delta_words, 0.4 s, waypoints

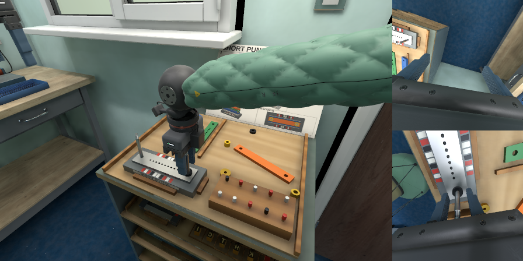R -34 358 371, 0 100 0, 45 0 89, 36. L -430 107 473, 0 100 0, -93 0 37, 110. Base. Camera 431, -2 56 83, 100 3 0

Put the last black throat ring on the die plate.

R right 7 up 90 away 6 tipaway 0 L left 1 near 1 tipaway 0
